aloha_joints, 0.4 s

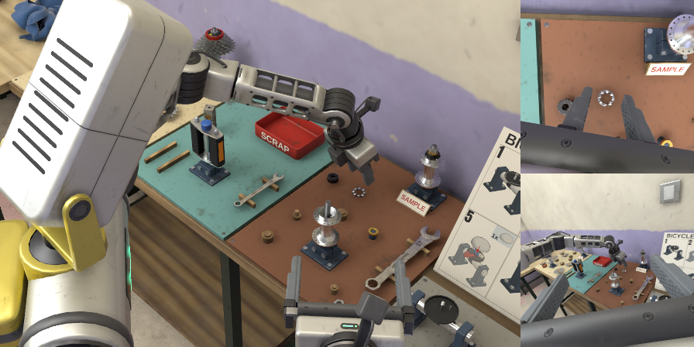R joints 38 43 -6 129 -73 60 -17, 373 -93 391, 25 97 -8, 97 -24 3, 110. L joints 82 59 -95 75 -107 61 45, 562 440 57, 34 14 -93, 39 -92 0, 41. Torso joints 397. Base. Camera 188 -624 1035, 11 74 -66, 99 -16 -1
[1.424, 1.036, -1.658, 1.312, -1.859, 1.064, 0.784, 0.37, 0.663, 0.754, -0.103, 2.251, -1.282, 1.053, -0.298, 1.00, 0.397, 0.000, 0.000, 0.000]

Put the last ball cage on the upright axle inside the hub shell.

[1.376, 1.004, -1.708, 1.274, -1.869, 0.975, 0.813, 0.37, 0.656, 0.754, -0.101, 2.252, -1.283, 1.052, -0.302, 1.00, 0.399, 0.000, 0.000, 0.000]
